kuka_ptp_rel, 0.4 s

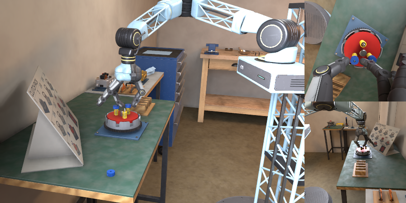R joints 50 74 74 110 100 -70 -136, 682 -12 966, 1 0 -100, 98 20 1, 28, tips 0 -28 176, 30 125 157, 0 23 177, -30 118 162. Torso joints 630. Base. Camera 664 1191 1353, -7 -95 -30, -100 6 3

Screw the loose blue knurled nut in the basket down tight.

PTP_REL {A1 0.21, A2 0.45, A3 0.55, A4 0.13, A5 -0.36, A6 -0.56, A7 -15.17}
GRIP(30.4)
SET_middle({middle_x 0.0, middle_y 1.5, middle_z 0.4})
SET_ring({ring_x 0.0, ring_y -2.2, ring_z 1.8})
